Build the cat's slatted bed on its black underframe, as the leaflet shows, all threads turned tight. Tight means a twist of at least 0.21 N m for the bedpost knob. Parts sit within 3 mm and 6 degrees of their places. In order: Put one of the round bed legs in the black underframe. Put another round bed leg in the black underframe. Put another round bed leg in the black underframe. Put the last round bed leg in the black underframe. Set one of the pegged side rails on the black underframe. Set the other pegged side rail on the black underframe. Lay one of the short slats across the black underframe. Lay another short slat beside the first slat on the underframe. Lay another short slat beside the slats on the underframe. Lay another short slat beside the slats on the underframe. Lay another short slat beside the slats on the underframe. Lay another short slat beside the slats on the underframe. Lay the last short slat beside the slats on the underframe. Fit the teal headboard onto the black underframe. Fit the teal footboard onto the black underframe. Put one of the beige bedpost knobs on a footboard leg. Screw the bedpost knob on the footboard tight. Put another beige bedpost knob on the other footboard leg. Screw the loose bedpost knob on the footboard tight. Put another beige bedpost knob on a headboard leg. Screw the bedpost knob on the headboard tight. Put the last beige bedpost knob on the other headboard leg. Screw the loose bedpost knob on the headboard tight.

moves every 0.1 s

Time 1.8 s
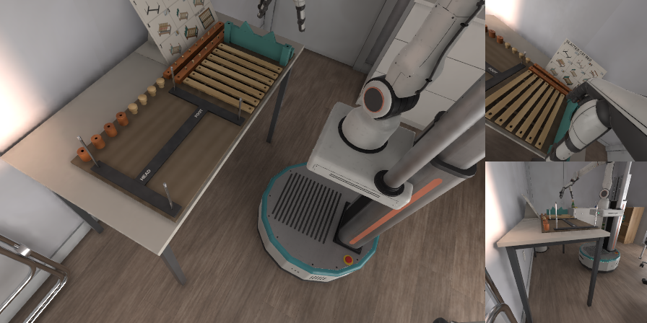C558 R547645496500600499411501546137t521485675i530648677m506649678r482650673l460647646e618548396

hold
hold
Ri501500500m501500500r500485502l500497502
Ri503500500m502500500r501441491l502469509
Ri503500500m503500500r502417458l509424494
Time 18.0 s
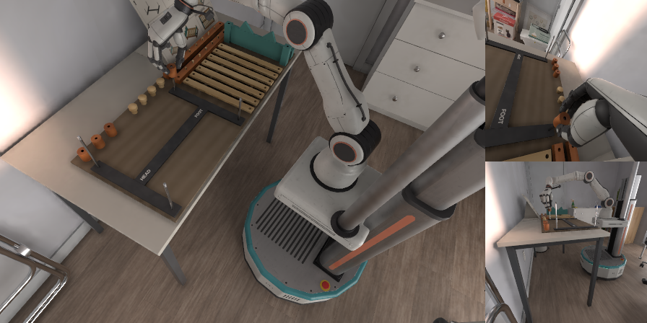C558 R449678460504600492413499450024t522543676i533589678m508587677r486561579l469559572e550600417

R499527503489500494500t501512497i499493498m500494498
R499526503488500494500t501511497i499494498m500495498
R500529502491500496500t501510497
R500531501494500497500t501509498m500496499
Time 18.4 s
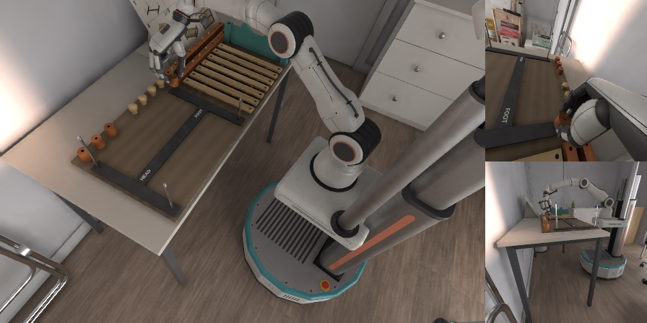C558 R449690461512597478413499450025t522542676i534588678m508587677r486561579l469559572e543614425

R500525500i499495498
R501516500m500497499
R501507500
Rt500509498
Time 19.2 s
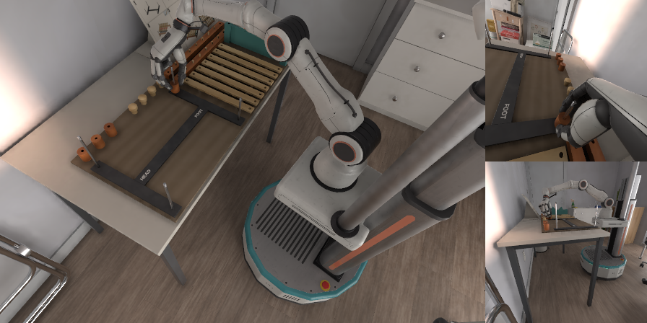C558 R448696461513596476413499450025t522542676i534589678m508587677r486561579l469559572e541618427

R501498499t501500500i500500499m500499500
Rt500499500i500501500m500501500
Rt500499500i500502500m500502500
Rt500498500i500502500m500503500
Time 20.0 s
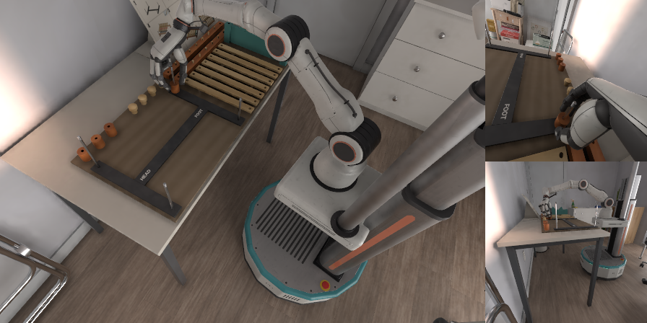C558 R448696461513596476413499450039t522536677i534596678m508596678r486559584l469557576e541618427

R500489502r500499506l500499505
R499478505r500500505l501500504
R497464508r500500503l501500502
R495455509r500500503l501500502
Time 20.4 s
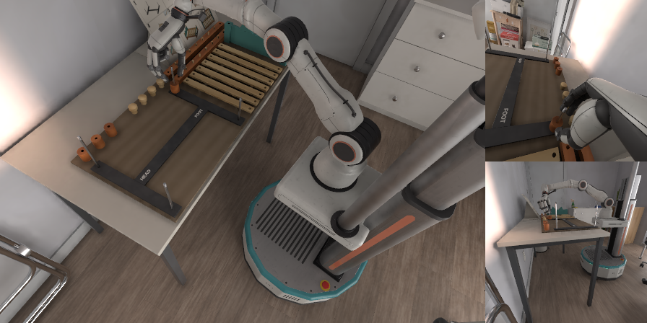C558 R447684464512596476413499450040t521536677i534597678m509597678r486558591l469556582e541619428

R492451505501502500500l500500502
R488456499502504500500t500499500i500502500m500501500r500499502l500500502
R482466488504507501500
R478481478505510501500r500499501l501499501
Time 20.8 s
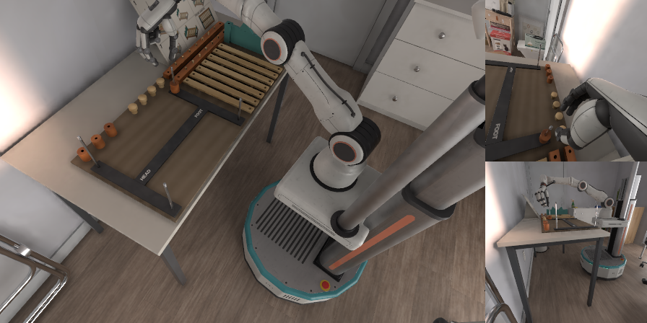C558 R440668461510597479410500457042t521535677i534598678m509598678r486557593l469556584e539621427

R476492469506512502500r500500501
R476503466507512502500
R475509463507512502500
R472512460507512503500
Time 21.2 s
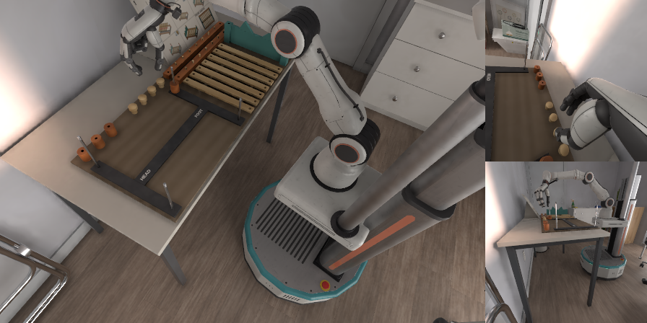C558 R430670447506599487404502474042t521535677i534598678m509598678r486557594l470555584e542604413

R471514457507512503500
R471515456506511503500
R471515457506509502500
R470515456505507502500
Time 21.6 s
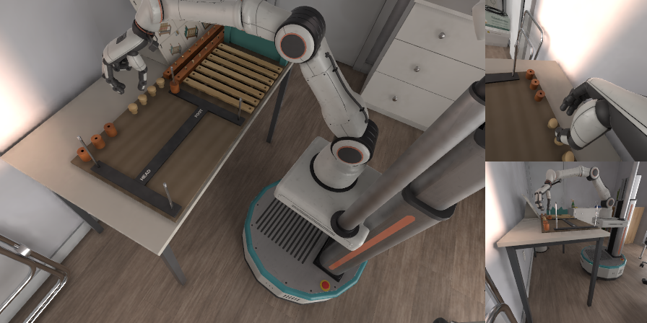C558 R417677429502600495401502489042t521535677i534598678m509598678r486557594l470555584e542597400

R470515456504506502500
R471516457503505501500
R473515459502504501500
R475514463502503501500
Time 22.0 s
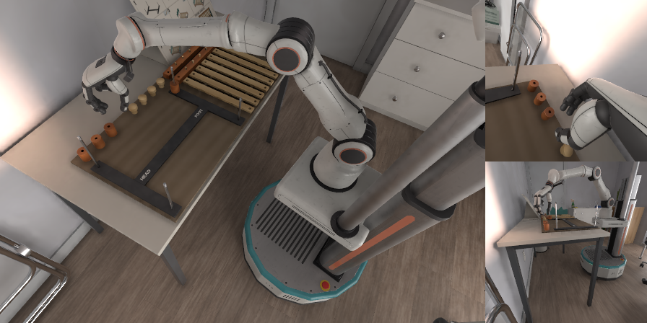C558 R405683411501600498400501496042t521535677i534598678m509598678r486557594l470555584e536600392

R480513471502502501500
R488515482
R496512493500501502500
R500506497
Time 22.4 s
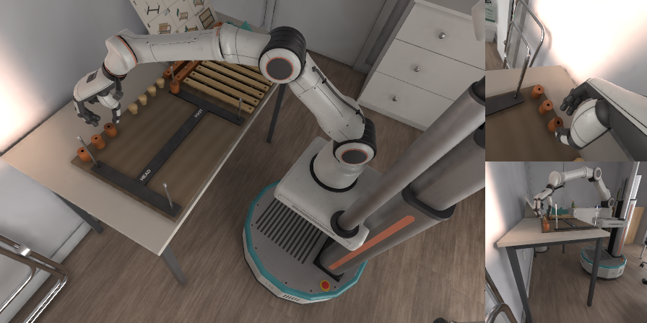C558 R400689404501600499400501498042t521535677i534598678m509598678r486557594l470555584e532603389

R501500499500500501500
hold
hold
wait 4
R502498501
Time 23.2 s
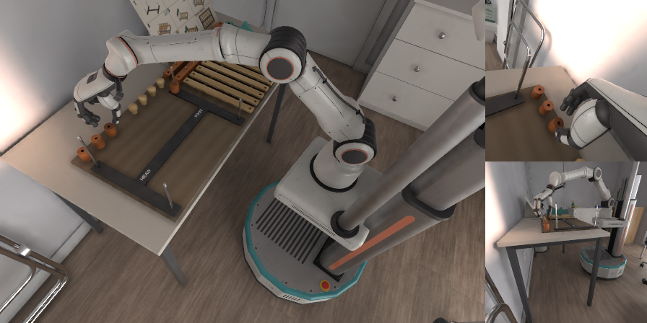C558 R400689404500600499400500497042t521535677i534598678m509598678r486557594l470555584e532603388

hold
hold
hold
R501508500
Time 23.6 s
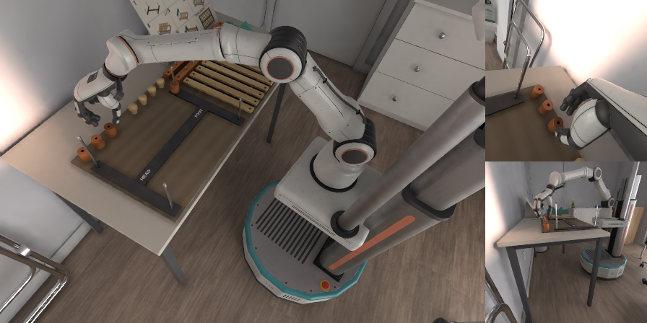C558 R400689404500600499400500497042t521535677i534598678m509598678r486557594l470555584e532603389

R502517500
R502523500
R501518501t500503500i500496500m500497500
R501511500t500505500i500494500m500495500
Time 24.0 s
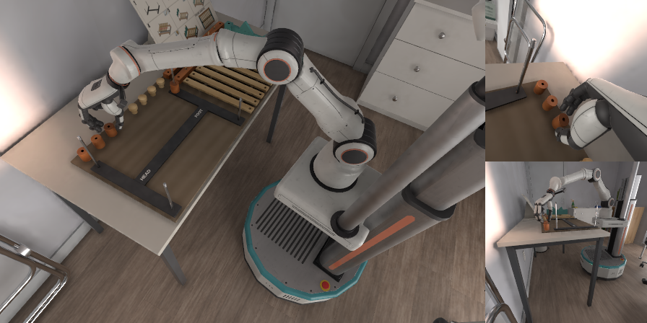C558 R400697404500600500400500497041t521536677i534598678m509597678r486557594l470555584e531605389

R501503500i500494500m500495500
Rt500504500i500494500m500494500
R502499500t500504500i500494500m500495500
Rt500504500i500494500m500494500
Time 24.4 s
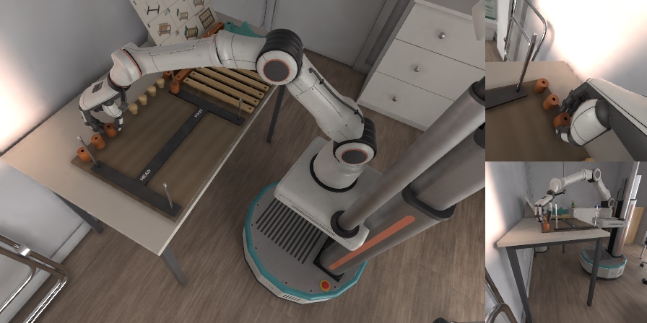C558 R400698404500600499400500497029t521540677i534590679m509591678r486557594l470555584e531605389

Rt500505499i499496499m500497499
Rt502518495i498492497m499492496r500500497l500501497
Rt503531490i497486495m499487494r500500496l501501496
Rt503534488i497484494m499485493r500500496
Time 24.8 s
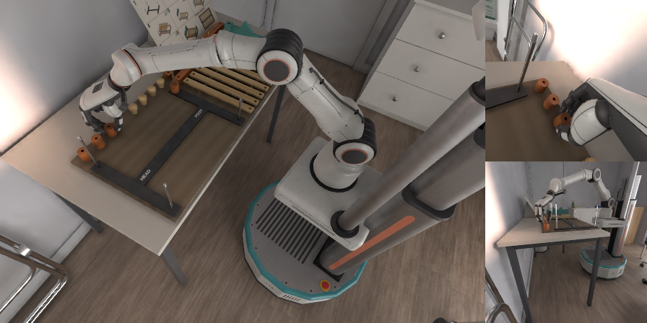C558 R400698404500600499400500497025t522542676i534588678m509589678r486557591l470556582e531605389

Rt503534488i497483494m499483493r500500496l501501496
Rr500500496
Rm500483493r500501496l500501497
R501497500r500501496l500501497
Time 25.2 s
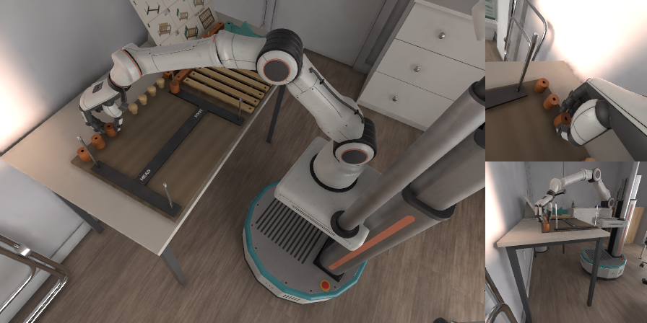C558 R400698404500600499400500497024t522543676i533587678m508589678r486557586l470557578e531605389

R503488498
R507479494500499500500t502533488r499501496l500501497
R515475483500498500500
R523477473500497500500r500501497l500501497
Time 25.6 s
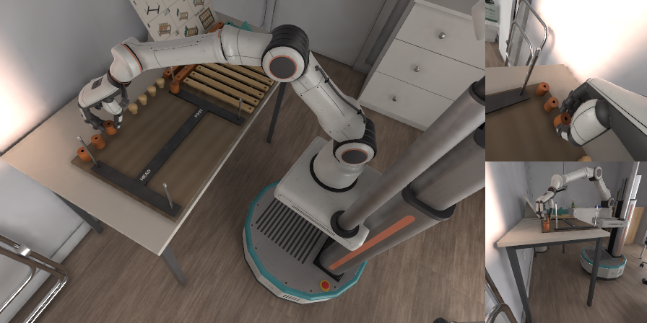C558 R404692401500600499400500496024t522543676i534587678m509589678r486558582l469559574e535600387

R528477466500497500500
R531477464500496499500r500502498
R533476462500496499500
R533476462500496499500
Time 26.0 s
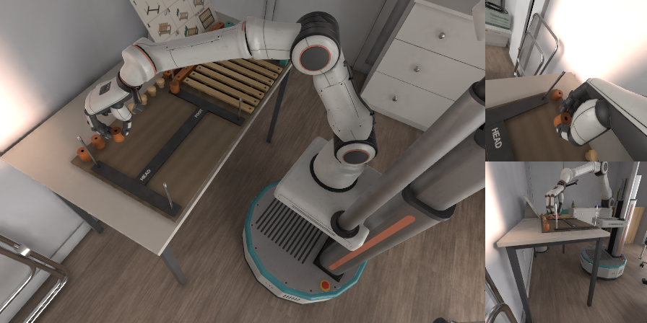C558 R416682386499600500400499491024t522543676i534587678m509589678r486560580l469559572e548588381

R533476461499495499500
R532476462499495499500
R532476461499496498500
R532476461500496498500
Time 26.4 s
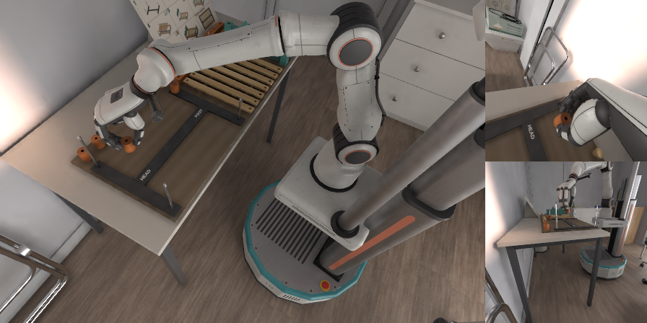C558 R431672370499600500401499485024t522543676i534587678m509589678r486560580l469559572e563580376

R532477462500495499500
R533476461499495499500
R533475461499496499500
R532476462499496499500
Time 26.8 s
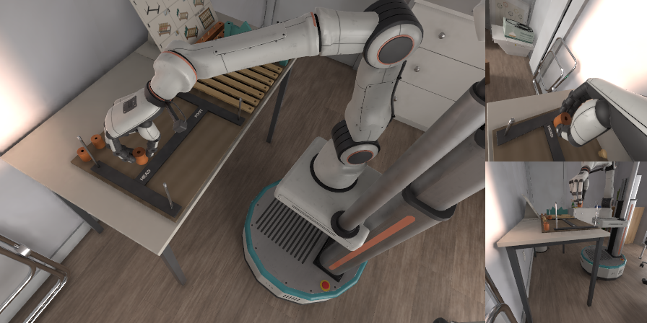C558 R445662354499600500402499479024t522543676i534587678m509589678r486560580l469559572e578575373

R533476461500495499500
R532477462500495498500
R528479466499496498500
R523484473499497499500t501533488r499501499
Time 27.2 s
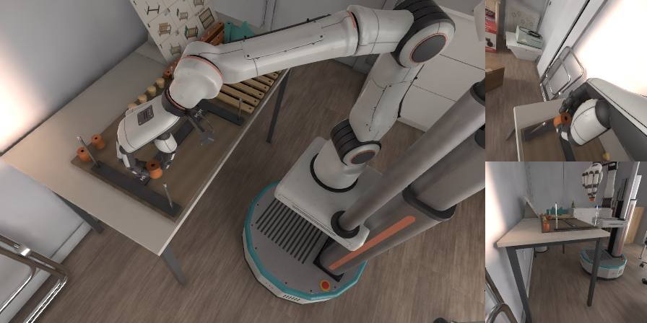C558 R458653339499600500404499473024t522543676i534587678m509589678r486560580l469559572e590574373

R516494482499498499500
R508504491
R503506497
hold
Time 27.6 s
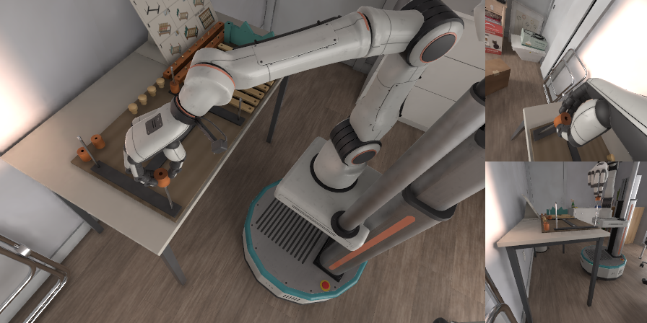C558 R463653333500600500404500471024t521543676i534587678m509589678r485561579l469559572e593573373

hold
hold
R501499500
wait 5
R500500501
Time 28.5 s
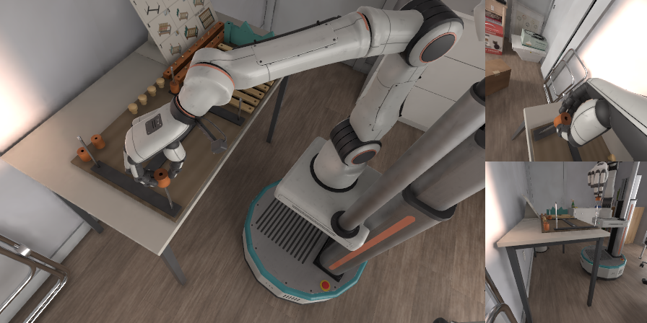C558 R463653333500600500404500471024t521543676i534587678m509589678r485561579l469559572e592573373

hold
hold
hold
R502502501500500501500
R503505501
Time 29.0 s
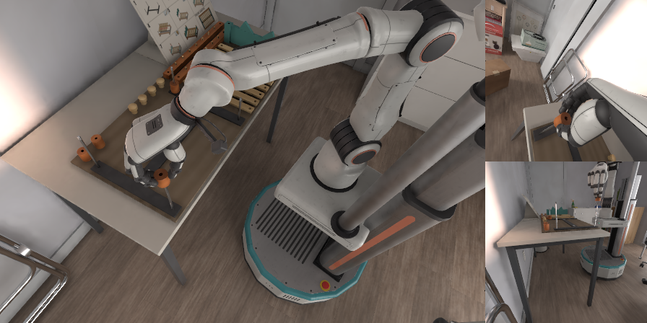C558 R463654333500600500404500471024t521543676i534587678m509589678r485561579l469559572e592573373

R502506501500500501500
R501505501
R501505501
R501504500
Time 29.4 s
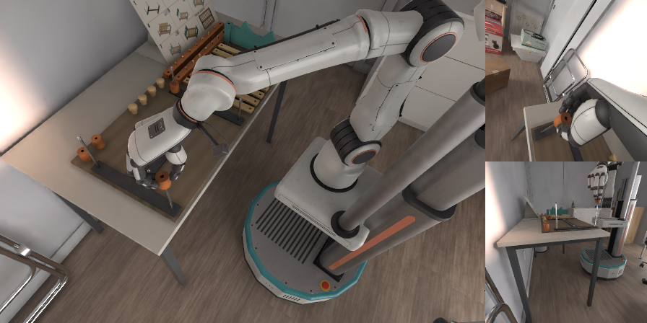C558 R463656333499600500404499471024t521543676i534587678m509589678r485561579l469559572e593573373

R501502500
hold
Rt500533489i498484495
hold
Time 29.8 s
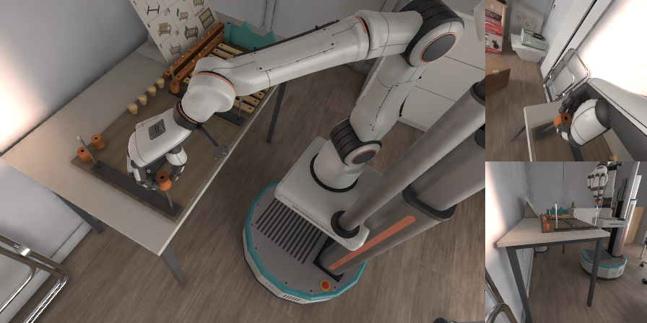C558 R463657333499600500404499471024t521543676i534587678m509589678r485561579l469559572e593573373

hold
hold
R501508501t502531489i497487495m499484493
R501518501499500500500t502524492i498491497m499487495
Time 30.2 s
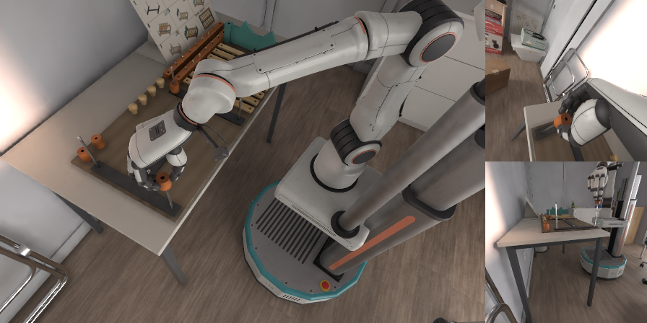C558 R463659333499600500404499471024t519543676i534586678m509589678r485561579l469559572e592573373

R501526502496500499500t502520494i498493498m500489496
R500528503492500498500t502517495i498494498m500490496
R500530504489500497500t502515496i498495498m500491496
R500530504486500497500t501513497m500492497
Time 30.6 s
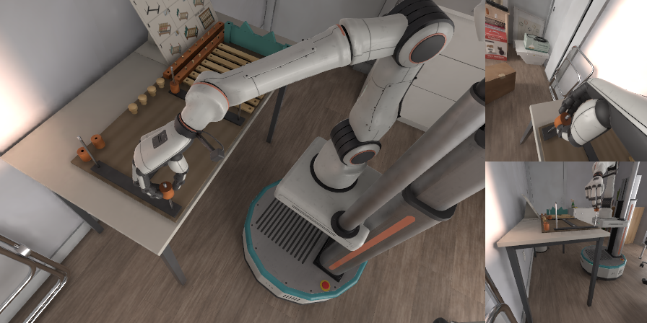C558 R463672333504599487404500471025t520542676i534587678m509590678r485561579l469559572e588574373

R500531505484500497500t501512497i499495499
R499531505484500497500m500493498
R500530504486500497500t501511497i499495499
R500528504488500497500t500511497
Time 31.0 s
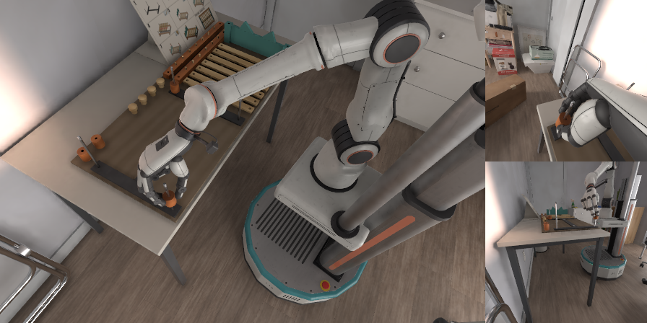C558 R463685334509594467404499470026t520542676i534587678m509589678r485561579l469559572e579575373

R500529503491500498500
R500529502495500499500m500494498
R501524501
R501515501t500511497i499496498
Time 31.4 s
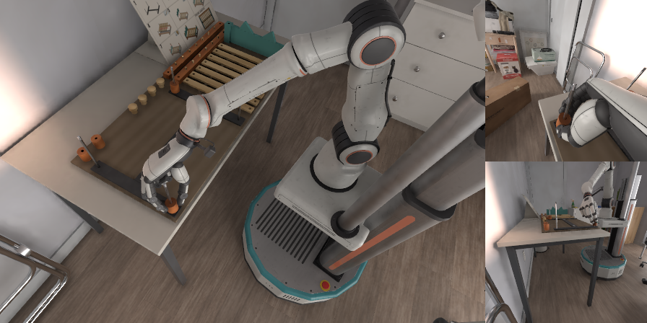C558 R463696334511591461405499470026t520541676i534588678m509589678r485561579l469559572e570578374

R501506501
R501501501t500510498
Ri499495499m500495499
R501500500
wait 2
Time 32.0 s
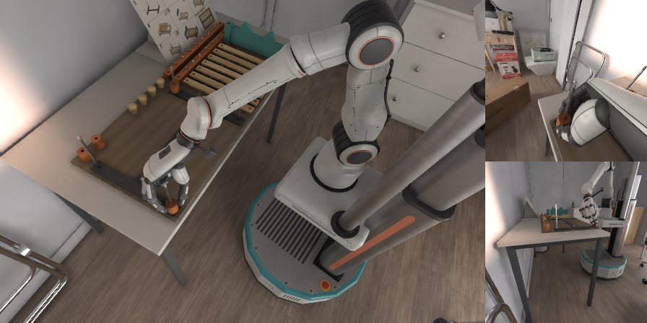C558 R463696334511591461404499470026t521541677i534588678m509589678r485561579l469559572e569578374

Rt500505499i499498499m500498499
Rt500501500i500501500m500500499
Rt500499500m500501500
Rt500498500i500501500m500502500
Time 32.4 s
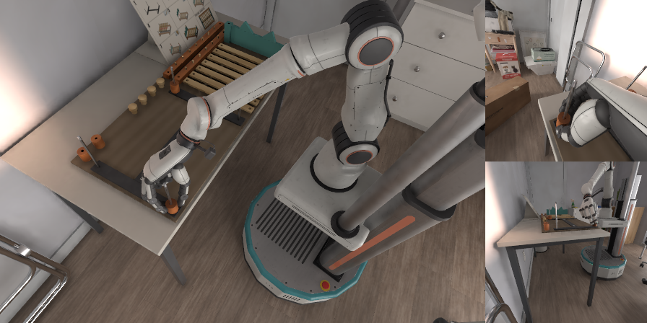C558 R463697334511591461404499470029t521540677i534590678m509590678r485561579l469559572e569578374

Rt500498500i500502500m500502501
Rt500497500i500503500m500503500
Rt500495500i500507500m500506500r500498505l501498505
Rt501497500l500498505
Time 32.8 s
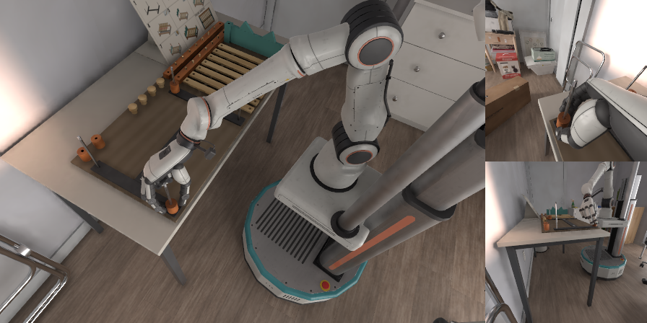C558 R463697334511591461404499470038t520536677i534595678m509595678r486559582l469558575e568578374

Rr500498510l501497508
Rr500499507l500499505
R501493503r500500505l501500504
R500483508r500500503l501500502
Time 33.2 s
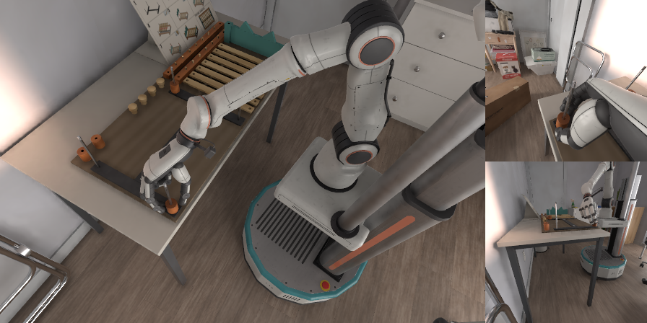C558 R463695335511591461404499470041t521535677i534597678m509597678r486558590l469556581e569578374

R498470513r500500503l501500502
R496460517l501500502
R494452521r500499502l501500502
R492450523
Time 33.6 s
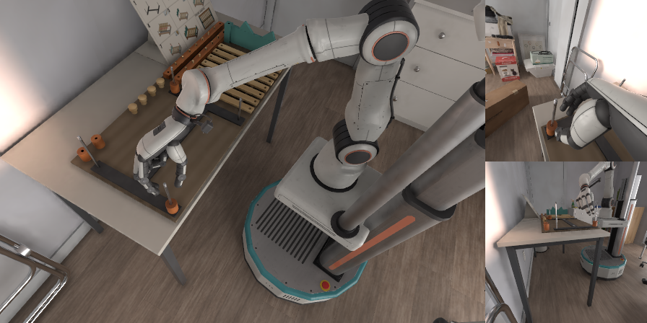C558 R460677342510591461404498471041t521535677i534597678m509597678r486557593l470556584e576576375

R487451525502500500500t500499500i500501500m500501500l500499501
R479456525504501500500
R470463525505501500500
R463472525506502500500
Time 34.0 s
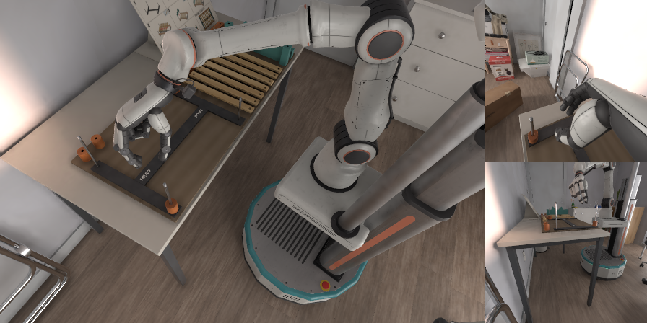C558 R449660353510594466404500472043t521534677i534598678m509598678r486557594l469555585e574576377

R457481524507502501500
R453488522508503502500
R451493520508503502500
R451494520508503503500
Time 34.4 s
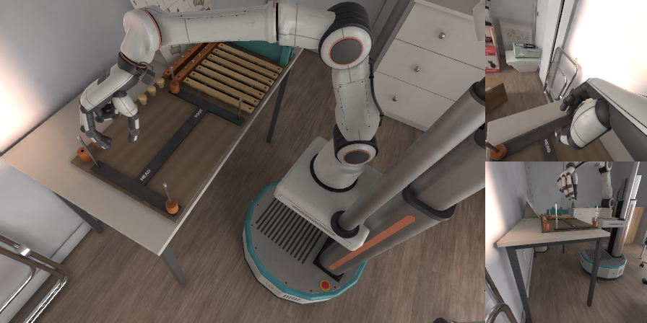C558 R427656362508597476403502476043t521534677i534598678m509598678r486557594l469555585e558582379

R450495520509503503500
R451495520509503503500
R453496518509503503500
R458498516508503503500
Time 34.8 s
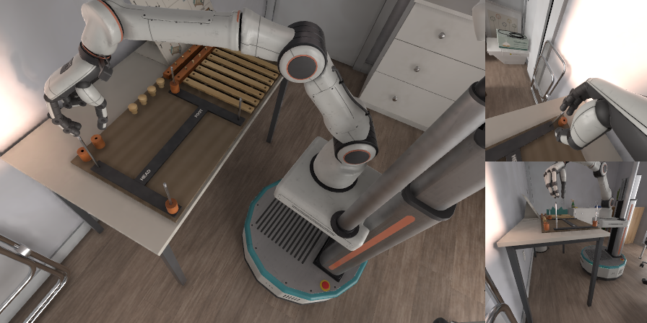C558 R406654371504599489402502480043t521534677i534598678m509598678r486557594l469555585e540594380

R461500514507503503500
R463510514506502503500
R464521514506502503500
R472536510505502502500
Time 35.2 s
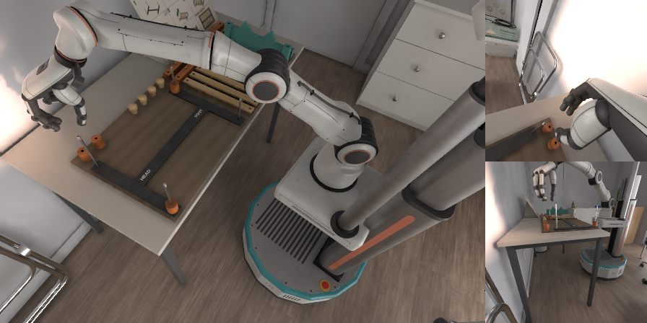C558 R390661377502600497401501484043t521534677i534598678m509598678r486557594l469555585e524612381

R482545505503501502500
R491551502502500502500
R497551501
R500543500
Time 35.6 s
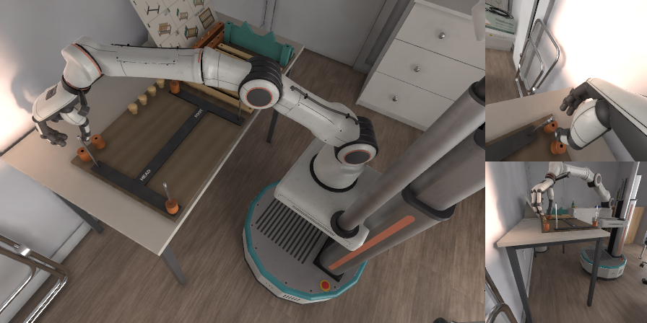C558 R386682378501600500401501484043t521534677i534598678m509598678r486557594l469555585e520617380

R501531500
R502517499
hold
hold
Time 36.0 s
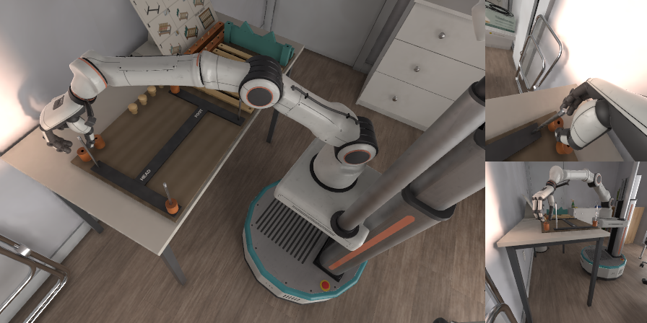C558 R386689378500600500401500484043t521534677i534598678m509598678r486557594l469555585e521617380

hold
R501499500
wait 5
R502498500
hold
hold
hold
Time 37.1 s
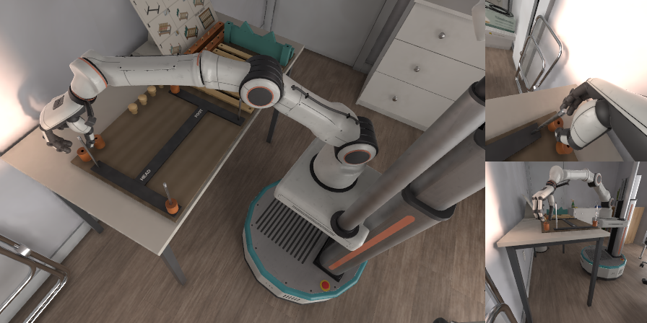C558 R386689378500600500401500484043t521534677i534598678m509598678r486557594l469555585e521617380

R502508500
R502517499
R502522499
R501518500t500504500i499496500m500497500
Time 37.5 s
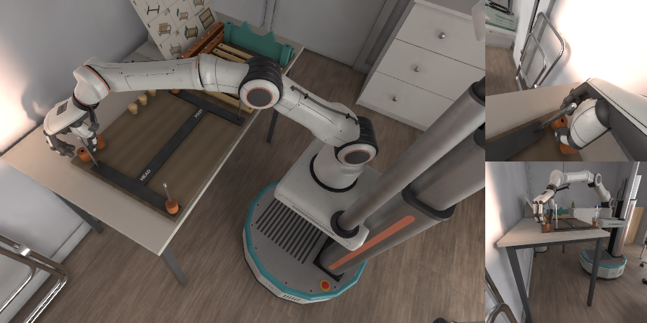C558 R386695377500600500401500484043t521534677i534598678m509598678r486557594l469555585e520617380

R501511500t500506500i499494500m500495500
R501504500i500494500m500495500
Rt500505500i500494500m500495500
Rt500505500i500494500m500495500
